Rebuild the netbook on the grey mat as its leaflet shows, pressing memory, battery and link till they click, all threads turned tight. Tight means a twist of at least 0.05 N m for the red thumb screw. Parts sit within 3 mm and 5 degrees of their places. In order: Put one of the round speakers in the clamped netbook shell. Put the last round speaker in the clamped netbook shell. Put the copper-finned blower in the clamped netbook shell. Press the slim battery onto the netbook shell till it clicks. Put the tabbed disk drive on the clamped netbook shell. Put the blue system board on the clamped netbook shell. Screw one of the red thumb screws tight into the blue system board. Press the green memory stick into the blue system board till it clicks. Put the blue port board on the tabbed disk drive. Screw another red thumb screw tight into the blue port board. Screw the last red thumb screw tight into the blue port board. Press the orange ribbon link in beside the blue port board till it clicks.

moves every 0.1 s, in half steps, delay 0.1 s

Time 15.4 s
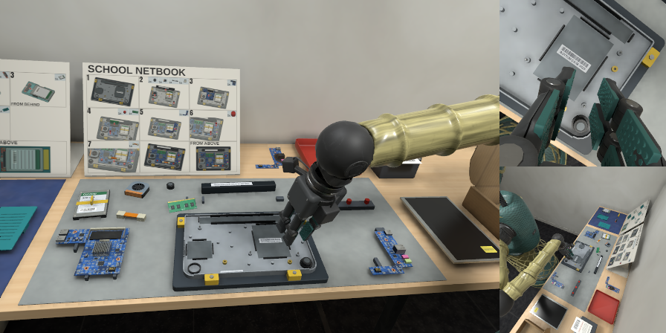C531 R531610382485595528589501546034e659537384

R398500574503492504500e421504533
R400500576503492504500e422504529
R400500576505490505500e420498524
R398500576505490505500e419500522
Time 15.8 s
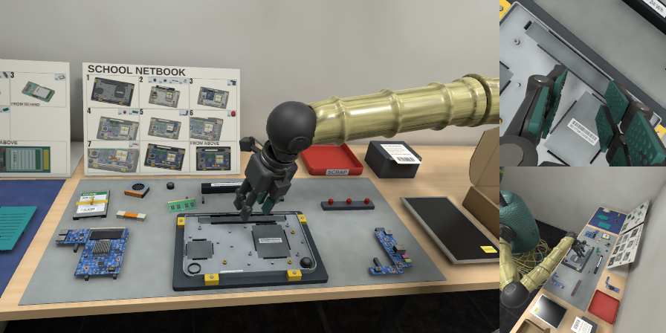C531 R510610398481594528586502551043e642537391

R398498576506490503500e411508521
R400500576508492503500e415508518
R400500576508492503500e409512515
R400500576506492503500e412512511
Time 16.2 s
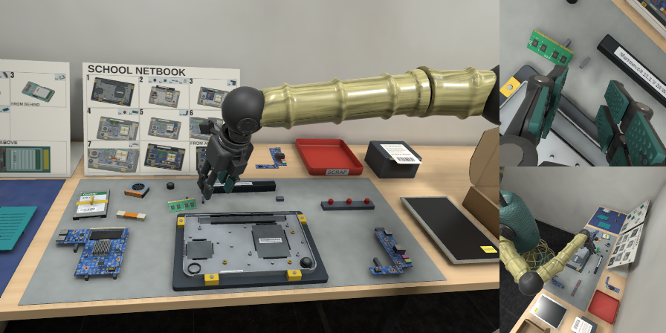C531 R489610416478593530582501557043e623538396

R398500576504492502500e404514508
R400502574504492500500e403512504
R411506568499492496500e403514500
R426512557495494493500e410516497
